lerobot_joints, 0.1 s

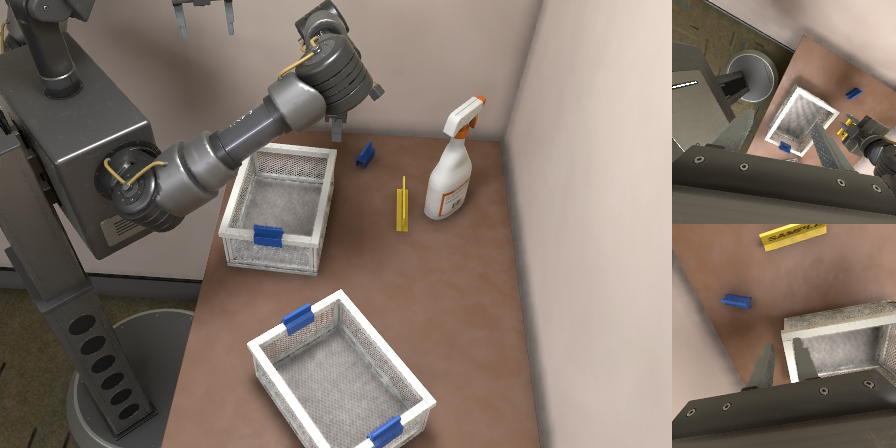R joints 123 22 -119 99 -70 28 -152, 537 -195 184, 0 0 -100, -69 -72 0, 26. L joints 156 0 -101 93 -70 65 70, 347 -14 429, 0 0 -100, 87 -49 0, 80. Torso joints 739. Base. Camera -165 -1051 1166, 41 50 -76, 78 -62 1
{"right_j1.pos": 123.4, "right_j2.pos": 22.1, "right_j3.pos": -119.3, "right_j4.pos": 98.9, "right_j5.pos": -69.6, "right_j6.pos": 28.1, "right_j7.pos": -152.3, "right_grip.pos": 24, "left_j1.pos": 156.0, "left_j2.pos": -0.5, "left_j3.pos": -101.4, "left_j4.pos": 93.4, "left_j5.pos": -70.3, "left_j6.pos": 65.0, "left_j7.pos": 69.8, "left_grip.pos": 73, "t1.pos": 739.4, "forward.pos": 0.0, "left.pos": 0.0, "turn_left.pos": 0.0}

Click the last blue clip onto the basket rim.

{"right_j1.pos": 119.8, "right_j2.pos": 20.8, "right_j3.pos": -118.3, "right_j4.pos": 94.2, "right_j5.pos": -70.8, "right_j6.pos": 26.5, "right_j7.pos": -137.4, "right_grip.pos": 24, "left_j1.pos": 156.1, "left_j2.pos": -0.5, "left_j3.pos": -101.4, "left_j4.pos": 93.4, "left_j5.pos": -70.4, "left_j6.pos": 65.0, "left_j7.pos": 69.8, "left_grip.pos": 73, "t1.pos": 739.4, "forward.pos": -0.1, "left.pos": 0.0, "turn_left.pos": 0.0}
